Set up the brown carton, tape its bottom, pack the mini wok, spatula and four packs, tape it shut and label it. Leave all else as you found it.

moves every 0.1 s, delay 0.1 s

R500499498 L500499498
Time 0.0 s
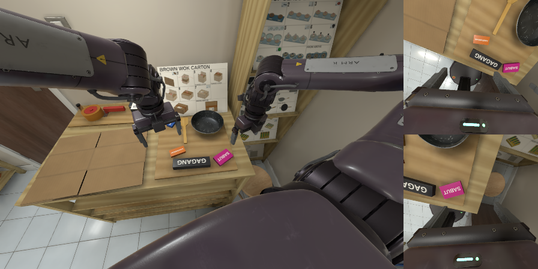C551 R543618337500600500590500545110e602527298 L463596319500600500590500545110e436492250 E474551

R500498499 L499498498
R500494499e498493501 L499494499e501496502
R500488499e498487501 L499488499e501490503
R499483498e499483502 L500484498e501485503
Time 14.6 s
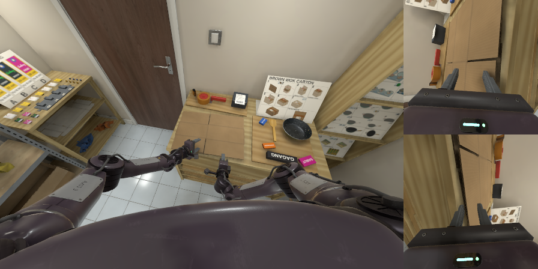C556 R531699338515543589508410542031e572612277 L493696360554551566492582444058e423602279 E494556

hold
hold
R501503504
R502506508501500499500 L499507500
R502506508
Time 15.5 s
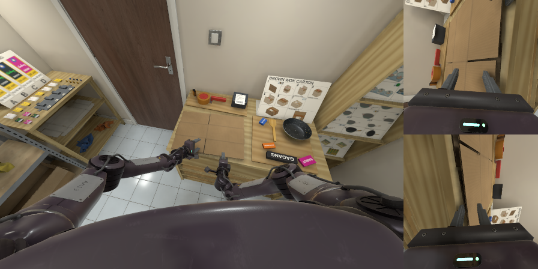C556 R532702342515542590507409541029e570613277 L493697361554551567492582444058e424602280 E494556

R502499507
R501494502
R501490501500500500500
R501492504
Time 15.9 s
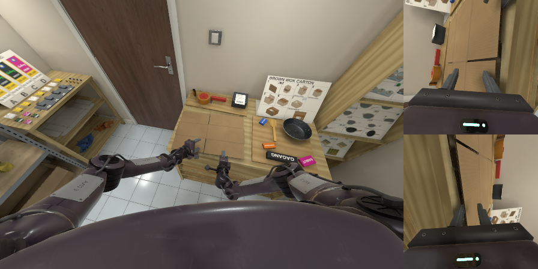C556 R532701344515542590507409541031e572612278 L493697360554551566492582443057e424602279 E494556

R501497508500499500500 L498506499
R502499511501493503500e509492506
R502499512502487506500
R502499511502484508500
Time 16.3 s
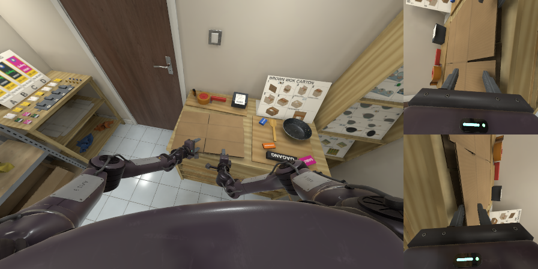C556 R532699346510542590506409542031e575610279 L493696360554551567492582444057e424602279 E494556

R502499510501483508500
R503498510501483508500
R503499509501485507500
R502499506501491504500
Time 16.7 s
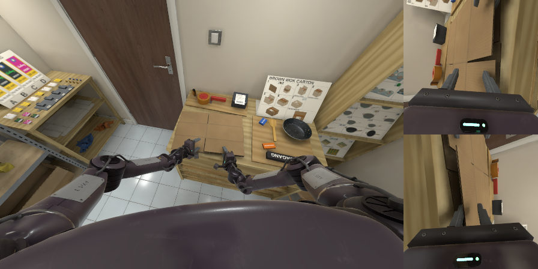C556 R533699351482540590507409542032e582605281 L493696361554550567492583445057e424602279 E494556

hold
hold
R499498501501500500469
hold
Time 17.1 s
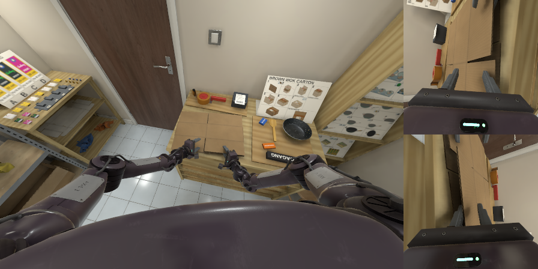C556 R533699352474539588507410542032e583605281 L493696361554550567492583445057e424602278 E494556

hold
hold
hold
hold
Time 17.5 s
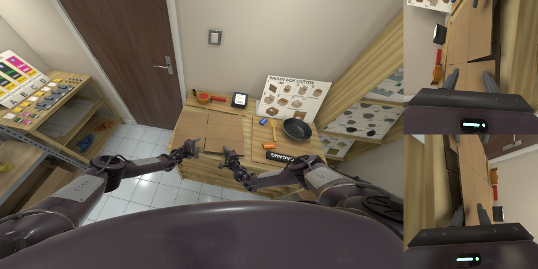C556 R533699352473539588507409542016e583605281 L493696361554550568492583445057e424602278 E494556

hold
hold
hold
R500499501
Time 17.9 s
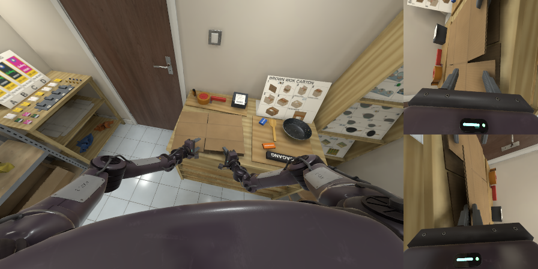C556 R533698352473537589506409540007e583605281 L493696361554550568492583445057e424602279 E494556

R500497502 L497506492498501502493
R500496502 L496495480
R500497502 L496484467499500501500e467484502
R500498501 L502477465504500499500
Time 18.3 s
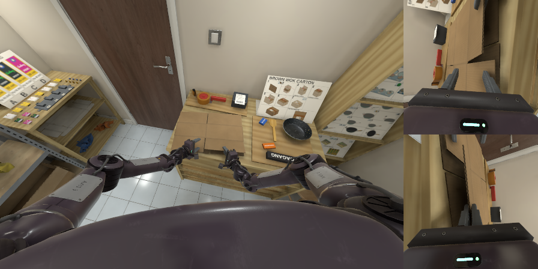C556 R533697352473537589506408540005e583604281 L492695357554551567491583445059e420601278 E494556

L509476471510500498500
L515483476514500498500
R500499498 L518488481516500498500
R500491499 L519490483516500497500
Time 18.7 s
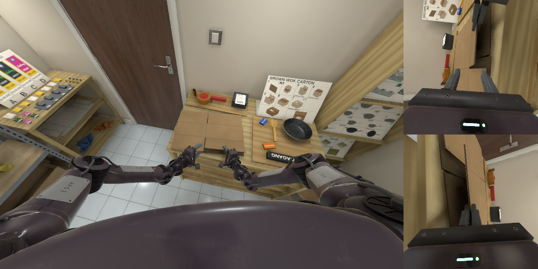C556 R534696353473537589507408540004e585604281 L496686345555541573493589456050e414600276 E494556

R501482502 L517491485514500497500
R500476504e514481510 L509494491509500498500
R500475504e513481509 L502497496
R499476504
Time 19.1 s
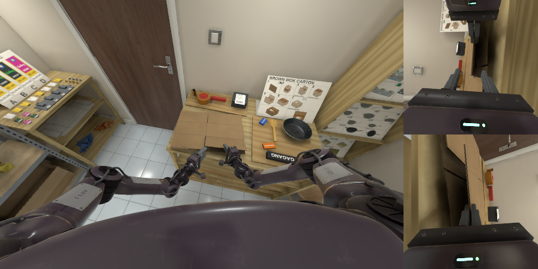C556 R534689354474538589506409541003e589598284 L503683339556524579495596474050e420607271 E494556

R500478503
R500486502
hold
R499498499
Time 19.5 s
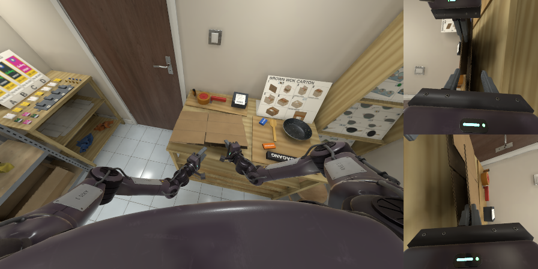C556 R534681355474539588506409542003e594592285 L503683339556524579496597474050e421607271 E494556

hold
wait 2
R499499498
L498499499
R498499498
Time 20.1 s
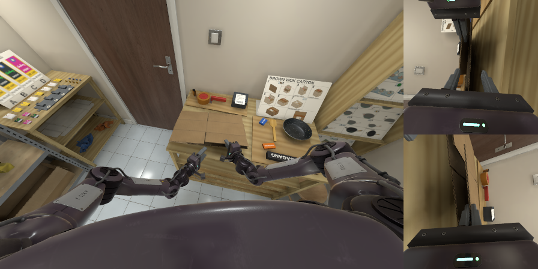C556 R534681355474539588506409541003e594592285 L503683339556524579496597474050e421607271 E494556

hold
hold
hold
L500502509501498500490
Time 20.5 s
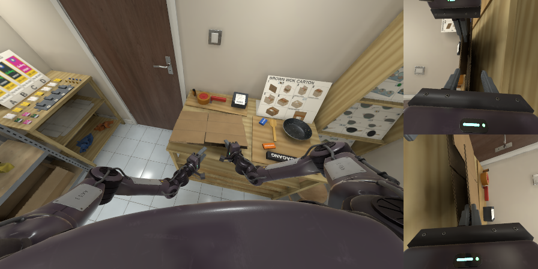C556 R534681355474538589506409541003e594592285 L502683339556524579496597474050e420607271 E494556

L501503518501497500500
L504503520501497500500
L505504520501498500500
L507504519
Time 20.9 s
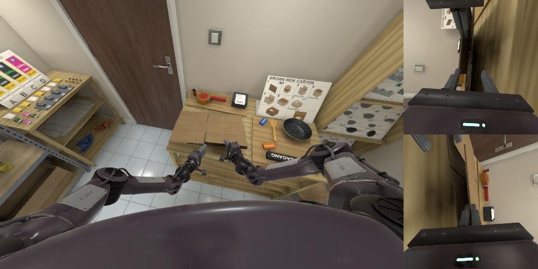C556 R534681355474538589507409541003e594592285 L503685346553523582496597476049e425609270 E494556

L508504518500499500500
L510504517
R499499497 L510503516
L506501510
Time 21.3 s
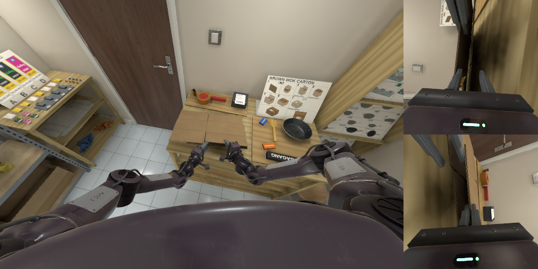C556 R534681355474538589507409541003e594592285 L507687354552522582497597476040e436611270 E494556

hold
hold
L499497499501500500461
hold
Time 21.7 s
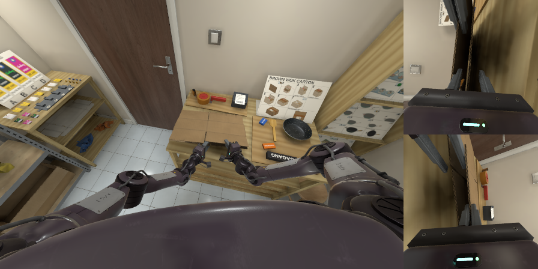C556 R534681355475538589507409541003e594592285 L509688357552522582497597476040e440612269 E494556

L500498500500500500500
hold
hold
hold
hold
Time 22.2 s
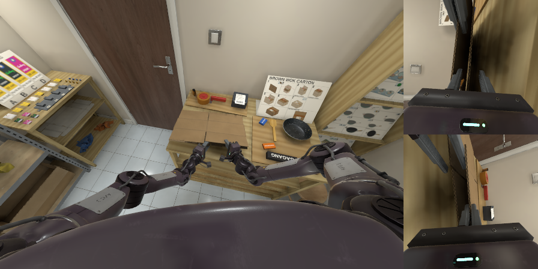C556 R534681355475538589507409541003e594592285 L509688357552522583497597476040e440612269 E494556

hold
hold
hold
R499497499 L499497498500500500500
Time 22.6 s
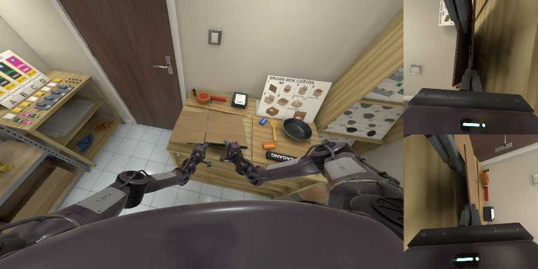C556 R534681355474538589506409541003e594592285 L509688357552522583497597476004e441612269 E494556

R499489499498500502500 L498489498497501502500
R498479499496501504500 L497480497494501503500
R497475499496501505500 L497477497493501504500
R497474498496501505500 L497476496493502505500e469474520
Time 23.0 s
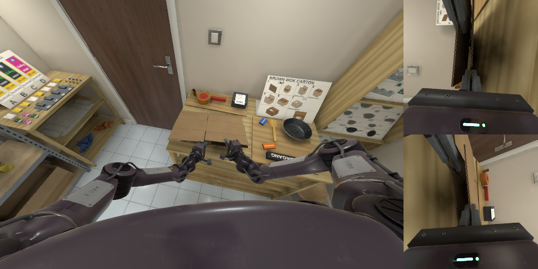C556 R533675355474542587510411545003e598588285 L508682357551529581493595470003e431607274 E494556

R497465498495502507500 L497467496490503506500e465464522
R497454499493503509500 L497457496487504508500e462457521
R497450500492503510500 L496453496486505509500e466455517
R496451501492503510500 L496453496486505509500e474457514
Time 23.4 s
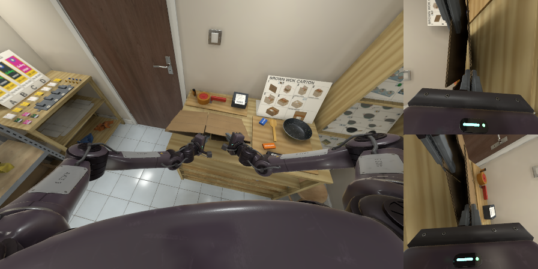C556 R533659354474548584520418554003e607577282 L507667355550548572481587455003e414592283 E494556

R496456503492504509500 L496457497485506508500e484462512
R496461504492505508500 L496461497485507508500e492466511
R496463507491505508500 L495464497485507508500e500468512
R497465509488505509500 L495466497484507508500
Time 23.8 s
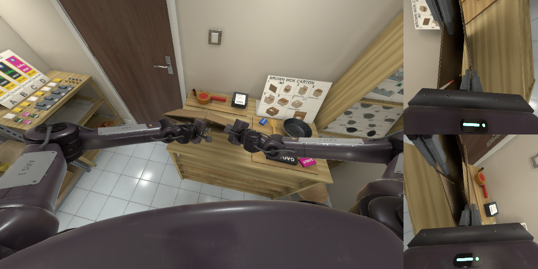C556 R532640356474557578534430563003e615565277 L505648355547569555466572439003e406574288 E494556

R498467510487506508500 L495468497484507508500
R498470511486506508500 L495471498484507507500
R498474512485507507500 L494473499483508507500
R498476513486508507500 L494475498483508506500
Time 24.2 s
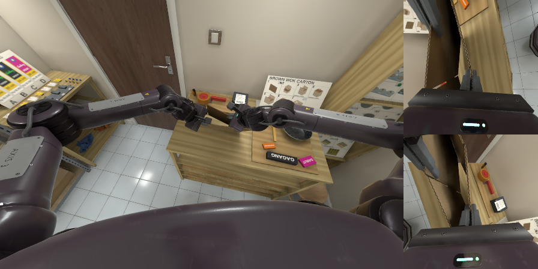C556 R531627360474571565547450573003e616558278 L502635354543585531453551428003e409562293 E494556

R499479515488508507500 L493480492486508507500
R500479518490509507500 L492484483489509508500
R499477523494512509500 L493489467493512509500
R497474528498514510500 L493493452497514510500
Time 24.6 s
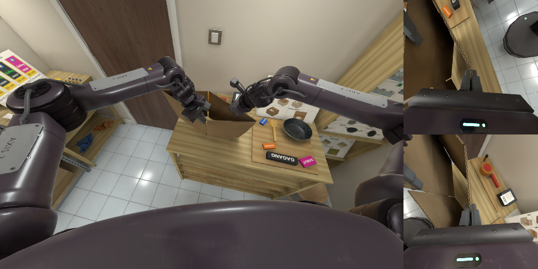C556 R532618367473580554561471574003e611555284 L499627349536593508439530427003e416553297 E494556

R491474529499515510500 L497496446498515510500
R486476530499516510500 L500497447497516510500e508482503
R481480529498516510500 L505497451497517509500e518474504
R477482526498516510500 L509497454496517509500e525470504
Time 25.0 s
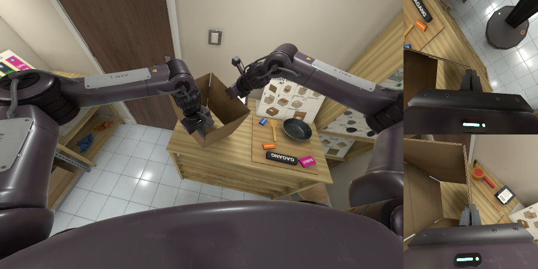C556 R529607381475578557579483558003e605553292 L499626328522597498421517441003e417547297 E494556

R472485521497516510500 L513498459496517509500e532473504
R469488517497516509500 L515497465496517508500e536476503
R478492509499510506500 L510498477497511505500e526486502
R490498500500503503500 L501499490e508494500
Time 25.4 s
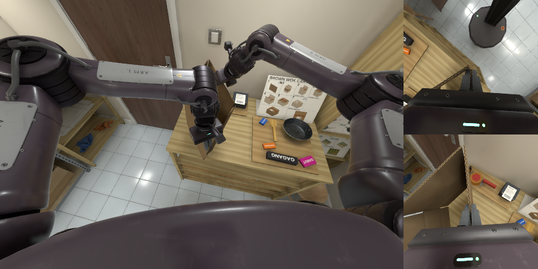C556 R517601389478579558592497539003e591551302 L504625311508599488408503460003e429534298 E494556

R498514486496497500500 L487496492495498498500e485502498
R500528471492492497500 L473492490491492496500e467507495
R498527461490489496500 L466487492489490495500e458504491
R495518457489490495500 L464482495488490494500e460495486
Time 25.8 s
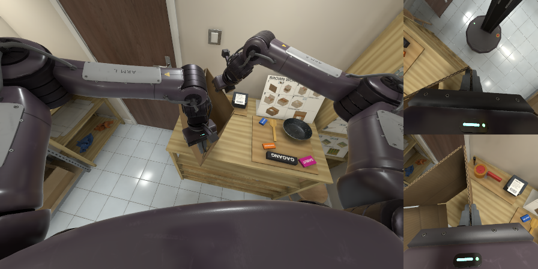C556 R517609382476584548589499546003e591553302 L496623308512597479411501454003e423534297 E494556

R491511453489490495500 L465482498489490494500e462491483
R490507453490490495500e494493504 L468485501490490494500e468495484
R493504469494494496500e493491504 L481490502494494496500e482500491
R497501489 L493496501
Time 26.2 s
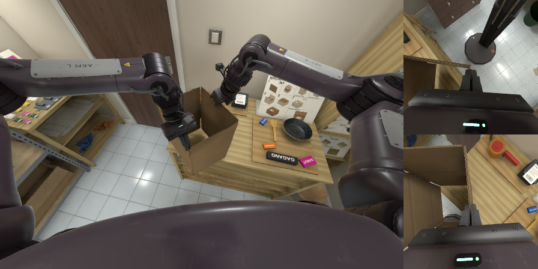C556 R514614363478593530581500559003e592552302 L483616308524591466419500441003e407532290 E494556

R501500498500499500500
L502499500
hold
hold
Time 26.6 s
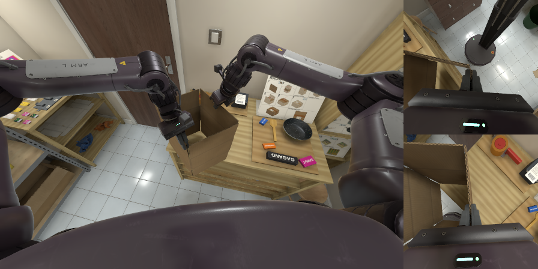C556 R514614362478593530580500560003e592551302 L482616308525591466419500441003e405532289 E494556

hold
hold
L499499498
hold
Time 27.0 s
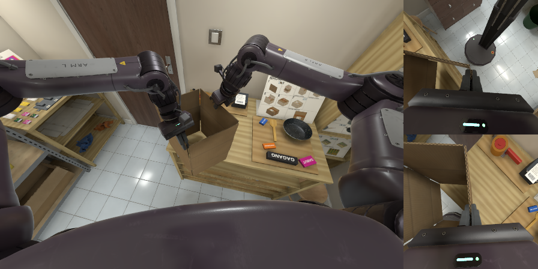C556 R514614362478593530580500560003e592551302 L482616308525591466420500441003e405532289 E494556

hold
hold
B501501498
B504504491
L499499499 B508510480
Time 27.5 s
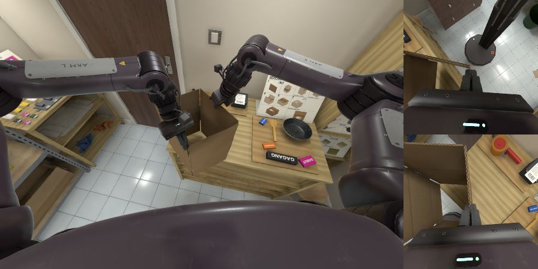C556 R514614362478593530580500560003e592551303 L482615308525591466420500441003e404533290 E494556

B513515469
R497500500500500500500 B518519460
B522523451
B525527443
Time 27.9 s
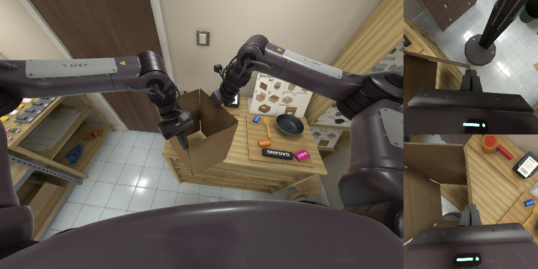C556 R514614363477593530580500560003e591551304 L482616309525591466419500441003e404533287 E494556

B528530436
B531532430
B533533426
B534534424
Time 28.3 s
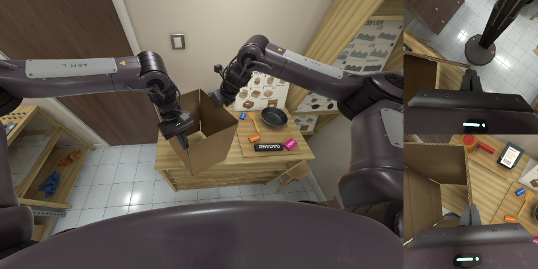C556 R514614362478593530580500560003e592551304 L482615308525591466420500441003e405533286 E494556

B534534424
B534534424
B533534426
R501499498500500500500 B531532431
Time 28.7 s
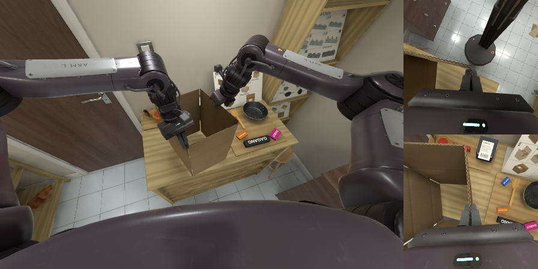C556 R514614362478593530580500560003e592551303 L482616308525591466420500441003e405532285 E494556

B528529437
B525526443
B521522451
B517518460
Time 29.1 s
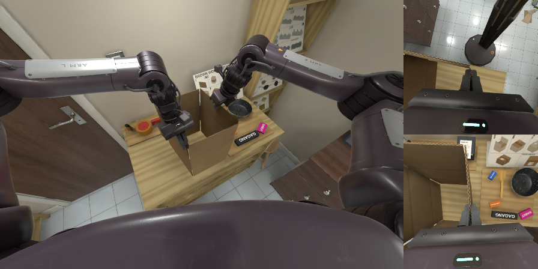C556 R514614362478593529580500560003e592551302 L482616308525591466419500441003e405532286 E494556

B513514470
B508510480
B503504491
R500498497
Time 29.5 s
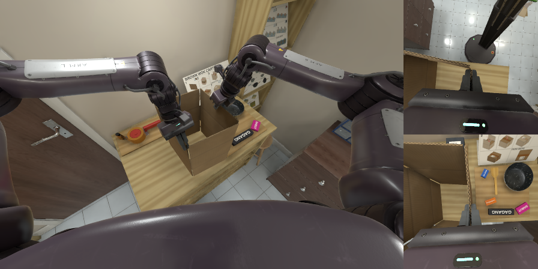C556 R514615361477593529580501560003e593551301 L482616307525591466419500441003e405532288 E494556

R501498497500500500500
hold
hold
hold
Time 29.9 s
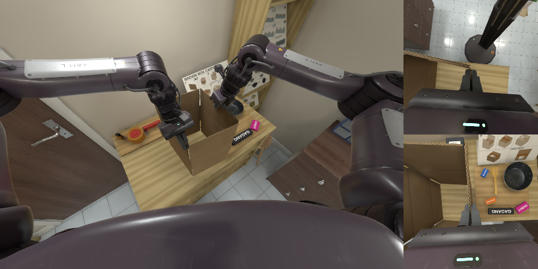C556 R514614362477593529580501560003e592551303 L482615308525591466419500441003e404532290 E494556

hold
hold
hold
hold
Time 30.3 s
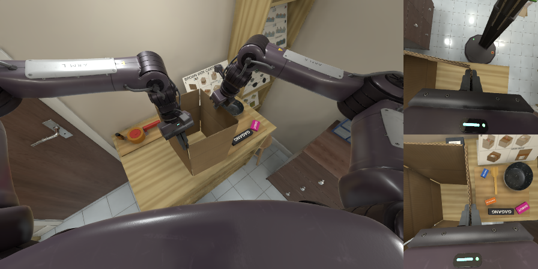C556 R514614362477593529580501560003e592551302 L482616308525591466420500441003e405532289 E494556

R496503501500502501500 L492503504501503500500
R491507505500504501500 L484507509501505500500
R488510506500505501500 L481508511501505500500
R489510505501505501500 L481508511501505501500
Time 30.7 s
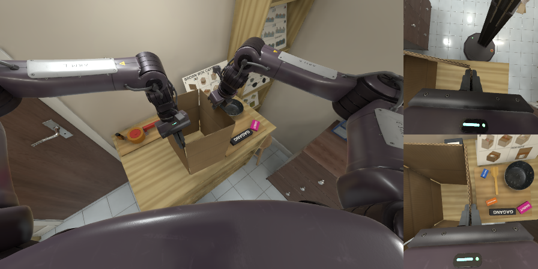C556 R512617364478593530582502557003e590552303 L477618311523591465417500444003e404532290 E494556

R493512502501504500500 L487512508501504500500
R497513499 L493516503501503500500
R499511498 L497513500
R501507498501501499529 L500508499500500500529
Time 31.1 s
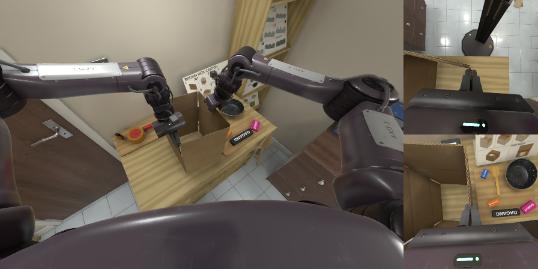C556 R509623365479593532585501552003e587554304 L473624314521591464414499448003e406534290 E494556

L500504498
R500501499500500500500
hold
hold
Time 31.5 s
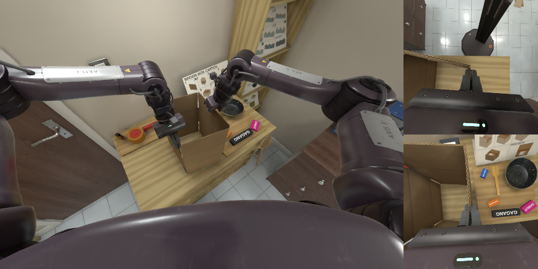C556 R510624365480592532585501552010e587555305 L473625314521591464415499448006e406535291 E494556

hold
hold
hold
R500495498 L500495498
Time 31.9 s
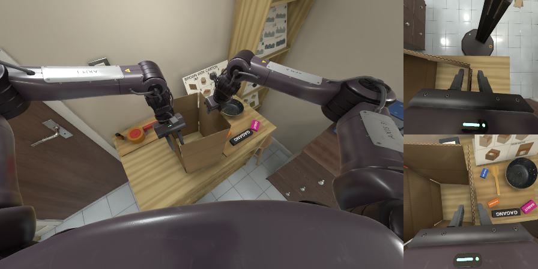C556 R510624365480593532585501552032e587555305 L473626314521591464415499448032e406535290 E494556

R500480498 L500477499
R500464498e497482502 L499459500e502473493
R499459495501497499500e497472502 L498456505502495500500e501469490
R499464491501492497500e497468500 L496464513503488501500e499479491
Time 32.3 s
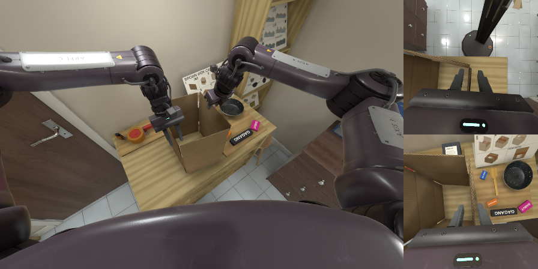C556 R509614364480592532585500553032e587551305 L472613315522591465415500447032e405529288 E494556

R498478486501484494500e499471498 L493480526503479502500
R497492482502478492540e499475497 L490493537504473503468
R497499481502476492540e498483498 L488499541505470503500
R498499480502475492540e498490499 L488500542506469503500
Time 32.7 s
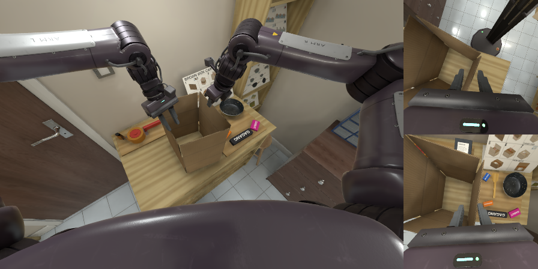C556 R509606359480593530568491573032e587538304 L469606329528594479438501421032e403524285 E494556

R498498478503475492540e498486498 L488499541506470503500
R499498477503475492540e498484497 L488498539506470504500
R499500478502476491540 L488500539506469504500
R498503478502476491540 L488503540507469503500
